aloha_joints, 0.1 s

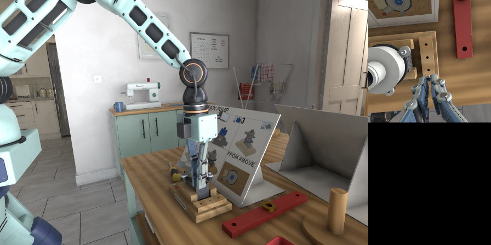R joints 15 43 -11 96 12 42 136, 518 -203 111, 1 0 -100, 21 -98 0, 7. Torso joints 369. Base. Camera 287 -657 374, 39 90 -20, 91 -40 -4
[0.254, 0.744, -0.195, 1.673, 0.203, 0.736, 2.381, 0.05, 0.369, 0.000, 0.000, 0.000]

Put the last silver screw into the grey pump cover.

[0.212, 0.644, -0.210, 1.701, 0.178, 0.816, 2.471, 0.00, 0.369, 0.000, 0.000, 0.000]
